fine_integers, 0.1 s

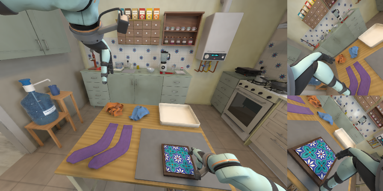R 357 -287 116, 0 -1 -100, 99 -17 0, 81, tips 12 -10 103, 18 89 104, 3 89 105. L 463 68 527, 0 0 -100, -100 0 0, 81, tips 13 10 103, 18 -89 104, 3 -90 105. Base. Camera 149 -4 621, 87 -13 -48, -13 -99 2
35654,-28730,11618,23998,20209,-85,8060,1235,-1050,10316,1776,8896,10428,308,8920,10523,46327,6817,52653,-22213,22215,23,8060,1271,1032,10332,1782,-8904,10426,344,-8953,10525,0,0,0

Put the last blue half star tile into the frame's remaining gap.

35983,-32641,13316,24827,19177,-123,8060,1237,-1069,10360,1780,8898,10452,313,8942,10520,46333,6806,52652,-22218,22216,23,8060,1271,1032,10332,1782,-8904,10426,344,-8953,10525,-7,-16,2
